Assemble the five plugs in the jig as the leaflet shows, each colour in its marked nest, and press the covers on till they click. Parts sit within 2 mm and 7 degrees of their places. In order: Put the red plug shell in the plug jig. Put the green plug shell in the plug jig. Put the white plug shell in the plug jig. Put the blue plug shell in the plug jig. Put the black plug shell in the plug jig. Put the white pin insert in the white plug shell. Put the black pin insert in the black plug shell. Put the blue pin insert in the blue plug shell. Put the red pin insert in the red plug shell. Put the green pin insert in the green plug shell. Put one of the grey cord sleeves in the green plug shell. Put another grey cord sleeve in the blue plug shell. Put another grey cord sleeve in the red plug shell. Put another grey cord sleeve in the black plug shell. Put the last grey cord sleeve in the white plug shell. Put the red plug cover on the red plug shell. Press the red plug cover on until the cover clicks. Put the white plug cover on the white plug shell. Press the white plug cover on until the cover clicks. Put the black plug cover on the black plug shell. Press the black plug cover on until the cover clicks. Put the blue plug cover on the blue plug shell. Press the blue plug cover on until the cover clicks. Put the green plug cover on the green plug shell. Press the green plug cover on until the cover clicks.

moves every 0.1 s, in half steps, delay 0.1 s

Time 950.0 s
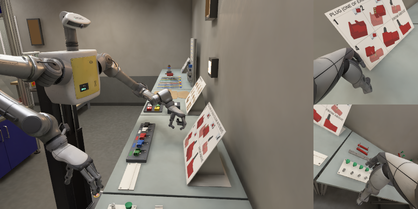C517 R436613397500600500595500468104t509490633i525612635m506613635r489613631e347505400 L536636557491598483410500544022t515476622i517423624m507453581r489457571e468591651

L619498547511516492500
L619498545511516492500
L619498545511516492500
L619500545511516490500
L615506544511516490500
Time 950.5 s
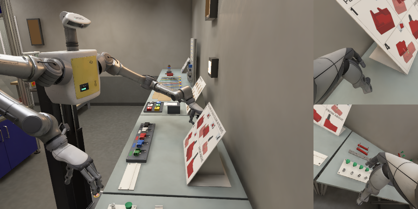C517 R436613397500600500595500468104t509490633i525612635m506613635r489613631e346505400 L569635569495600494419500558022t515476622i517423624m507453581r489457571e484576644

L610514542511514492500
L583524533509512492500
L539536516505508493500
L509536507
L497524505
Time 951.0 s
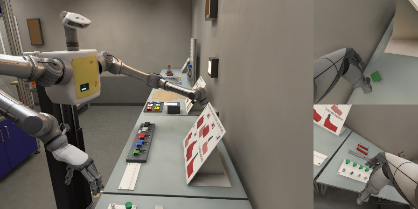C517 R436613397500600500595500468104t509490633i525612635m506613635r489613631e346505400 L588642576499600499424500565022t515476622i517423624m507453581r489457571e492573630

L496512503502500498500
hold
L498502502
hold
hold
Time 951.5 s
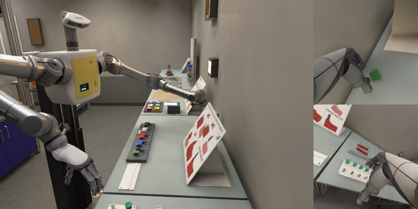C517 R436613397500600500595500468104t509490633i525612635m506613635r489613631e346505400 L588644576500600500424500566022t515476622i517423624m507453581r489457571e492574630

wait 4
L496498501
hold
hold
L498500502
L496510501500502500500
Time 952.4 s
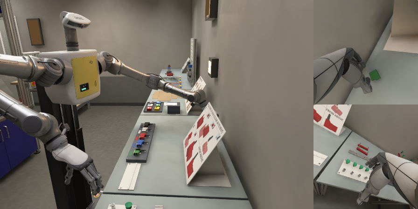C517 R436613397500600500595500468104t509490633i525612635m506613635r489613631e346505400 L587644576500600500424500566022t515476622i517423624m507453581r489457571e492574630

L496524501500504500500
L496536501
L498540500
L498528500
L498514500
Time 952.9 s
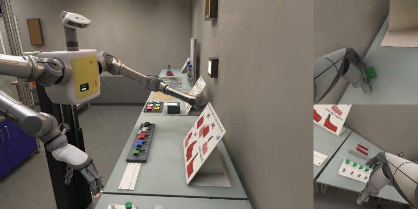C517 R436613397500600500595500468104t509490633i525612635m506613635r489613631e346505400 L587653575499600500426500567022t515476622i517423624m507453581r489457571e492577625

hold
hold
L496498503t500498500i500502500
Lt501495500i500505500
L498498502t501495500
Lt501495500i501505500
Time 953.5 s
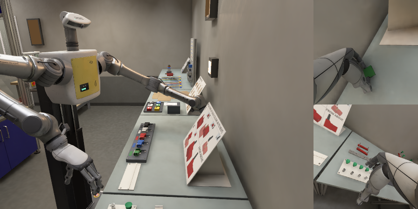C517 R436613397500600500595500468104t509490633i525612635m506613635r489613631e346505400 L587654575500600500426500567017t516473622i517426624m507453581r489457571e491578625

Lt501495500i501505500
Lt501495500i501505500
Lt500498499i500502499
Lt500495498i500505497m500500498r500500498
Lt500495498m500500496r500500497
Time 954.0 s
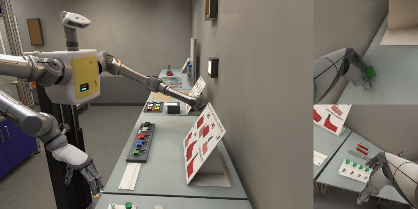C517 R435613397500600500595500468104t509490633i525612635m506613635r489613631e346505400 L587654575500600500426500567012t516469622i518430624m507453581r489457571e492578625

Lt501494499i501505499r500500497
Lt501493498i501506498m500500496r500500497
Lt501492498i501507498m500500497r500500497
Lt501492498i501508498m500500497r500500497
L498496502t501491497i502509497m500500497r500499497
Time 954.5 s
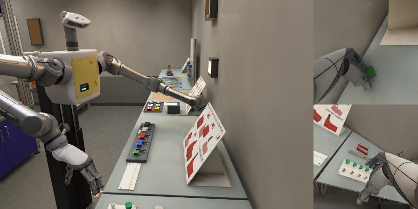C517 R436613397500600500595500468104t509490633i525612635m506613635r489613631e346505400 L587654575500600500426500567012t516469622i518430624m507453575r489457566e492578625

L496476503t501490497m500500497r500499497
L496452501500504500500t501489497i502510496m500500497e506476521
L488434500500516500500t501489497m500500497r500499498e511464529
L473428496500530502500
L437446486501544504500t501490497m500499498r500499498
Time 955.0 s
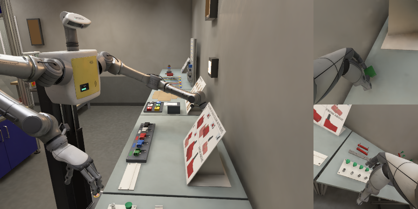C517 R436613397500600500595500468104t509490633i525612635m506613635r489613631e346505400 L586643575500600501431500573011t516469622i519430624m507453570r489455562e492571633

L403470476501556506500
L384488471501562506500
L381496469501564506500
L382500471501562506500t501490497m500499499r500499499
L381498469501562506500
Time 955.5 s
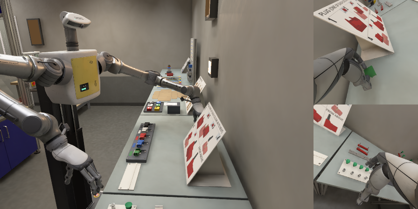C517 R435613398500600500595500468104t509490633i525612635m506613635r489613631e346505400 L559637568499600503478496598012t516469622i519430624m507452569r489454561e488569644

L383500467503562506500
L384500460503564506500e507498491
L388500450503564506500
L394498438503562506500
L399498430505562505500
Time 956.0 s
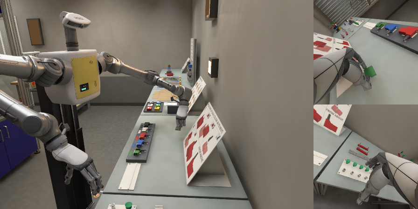C517 R435613398500600500595500468104t509490633i525612635m506613635r489613631e346505400 L528637556500600507536493593012t516469622i519430624m507451568r489453560e489570642

L402498423505564503500
L402500423502564502500
L402498423502562502500
L404498425504562499500
L404498425504562499500
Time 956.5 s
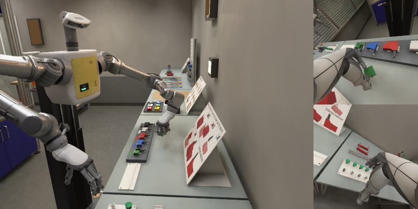C517 R436613397500600500595500468104t509490633i525612635m506613635r489613631e346505400 L502637536504599510582491557012t516469622i519430624m507451568r489453560e495574621

L404498425504560499500e514504390
L405498427504560499500e509500385
L407498430502558498500
L417498437502552498500
L436498454502538500500
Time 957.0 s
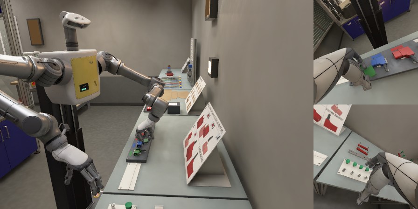C517 R436613397500600500595500468104t509490633i525612635m506613635r489613631e346505400 L476637515512599508599488503012t516469622i519430624m507451568r489453560e496575591

L457498471500520500500
L475500484498510500500
L487500494t501493498i500507497
L494500499t502495498i500505498r500500501
Lm500501501
